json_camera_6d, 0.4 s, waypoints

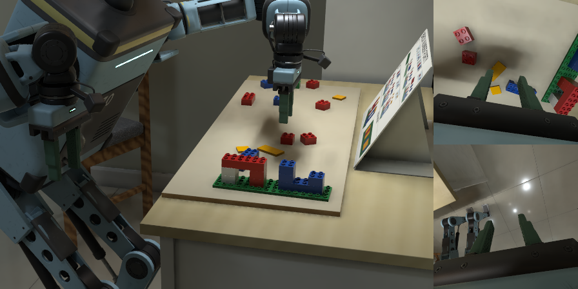R -260 39 1183, -1 93 37, -39 34 -86, 46. L 166 -72 1663, 0 93 36, -28 34 -90, 46. Base. Camera 1436, 0 -93 -36
{"right": {"position": [-0.260, 0.039, 1.183], "rotation": [0.921, 0.151, -0.360, -0.390, 0.337, -0.857], "gripper": 0.046}, "left": {"position": [0.166, -0.072, 1.663], "rotation": [0.960, 0.104, -0.260, -0.280, 0.345, -0.896], "gripper": 0.046}, "base": [0.000, 0.000, 0.000]}

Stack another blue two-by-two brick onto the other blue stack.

{"right": {"position": [-0.260, 0.039, 1.183], "rotation": [0.921, 0.151, -0.360, -0.391, 0.336, -0.857], "gripper": 0.046}, "left": {"position": [0.174, -0.119, 1.809], "rotation": [0.960, 0.108, -0.259, -0.280, 0.351, -0.893], "gripper": 0.046}, "base": [0.000, 0.000, 0.000]}
